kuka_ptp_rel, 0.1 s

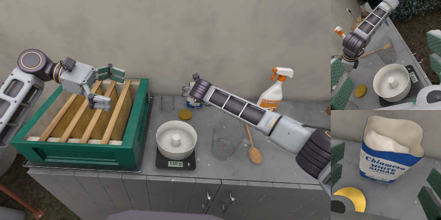R joints 64 24 -75 73 -158 60 66, 820 -118 927, 76 -7 -64, -9 -100 0, 112. L joints 28 46 -12 107 122 -82 117, 515 173 1160, -6 -96 -28, -99 10 -11, 112. Torso joints 375. Camera 110 6 1465, 73 4 -68, 6 -100 0

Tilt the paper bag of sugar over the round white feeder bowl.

R: PTP_REL {A1 0.68, A2 -1.21, A3 -1.82, A4 -3.25, A5 0.60, A6 -2.29, A7 0.58}
L: PTP_REL {A1 -0.08, A2 0.01, A3 0.01, A4 0.02, A5 -0.01, A6 0.02, A7 -0.05}
